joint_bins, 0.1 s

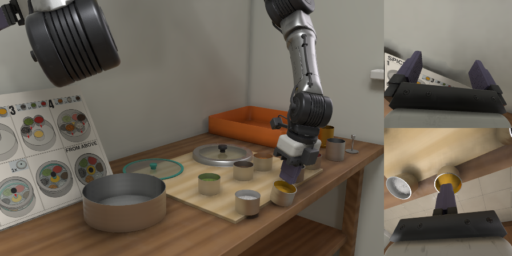R joints -32 41 -90 79 -60 -57 -29, -222 -284 75, 25 0 -97, -29 -95 -8, 0. L joints -32 4 -44 138 -73 -55 -122, 281 80 441, 95 14 -27, 18 -98 12, 94. Torso joints 737. Base. Camera -601 572 429, 60 -76 -25, -79 -62 0

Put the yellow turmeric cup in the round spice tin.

130 125 129 122 128 131 130 52 128 128 128 128 128 128 128 255 128 128 128 128
